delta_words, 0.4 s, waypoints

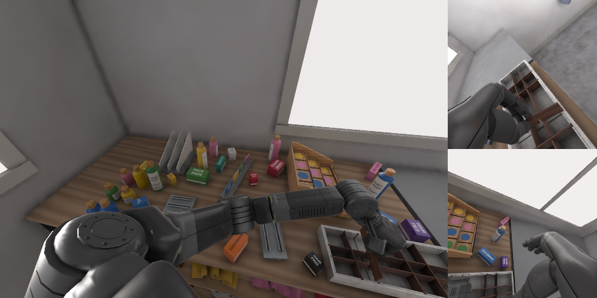R 504 195 227, 0 100 0, 67 0 74, 96, tips 15 -12 123, 21 106 124, 4 106 125, -13 107 122, -28 104 102. L 434 536 214, 8 100 -3, -96 9 26, 0, tips 14 -39 124, 24 -51 126, 5 -53 125, -10 -43 56, -22 -42 51. Base. Head 42 36. Camera 643, -1 60 80, 100 1 0

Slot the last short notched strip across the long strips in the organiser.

R left 1 L right 14 down 18 away 3 ccw 3t503479492i497511495m500509495r500501500l501501501 B500500500
